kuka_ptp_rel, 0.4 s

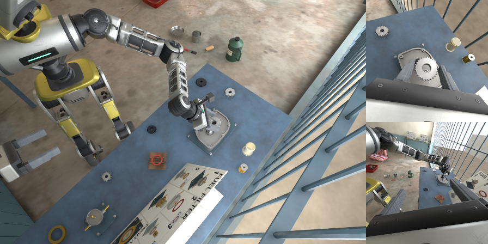R joints 53 27 -22 94 -63 88 -69, 428 -56 315, -23 94 -24, 87 31 38, 110. L joints 50 52 -44 90 -157 101 86, 520 475 110, 24 63 -74, 94 -35 0, 59. Torso joints 429. Base. Camera 821 162 905, -40 23 -89, 48 88 1

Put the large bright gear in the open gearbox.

R: PTP_REL {A1 -0.05, A2 0.02, A3 0.02, A4 -0.03, A5 0.02, A6 0.02, A7 -0.07}
L: PTP_REL {A1 2.06, A2 -0.09, A3 -5.65, A4 -1.15, A5 1.48, A6 -0.89, A7 4.49}
L: GRIP(48.5)
